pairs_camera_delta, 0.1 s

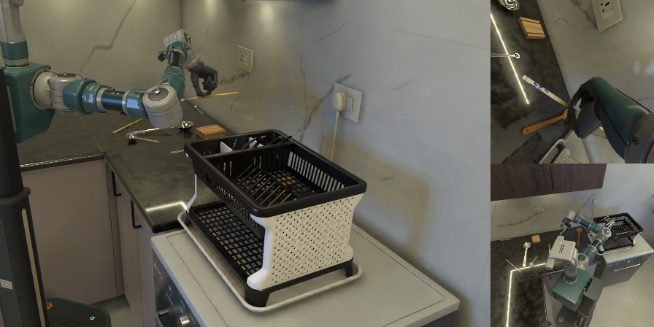R -139 -235 1649, 20 96 17, 53 -25 81, 0, tips 18 36 106, 19 54 108, 7 44 67, -10 41 60, -21 40 54. Base. Camera 761, 4 -91 -41

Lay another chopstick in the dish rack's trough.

position x=+34 y=+0 z=-54 rotation rx=-0.7 ry=+5.0 rz=+2.2 grip=+1 thumb thumb_x=-1 thumb_y=+3 thumb_z=-2 index index_x=+0 index_y=-2 index_z=-1 middle middle_x=+0 middle_y=+0 middle_z=+0 ring ring_x=+0 ring_y=+0 ring_z=+0 little little_x=+0 little_y=+0 little_z=+0 | base forward=+0 left=+0 turn_left=+0.0
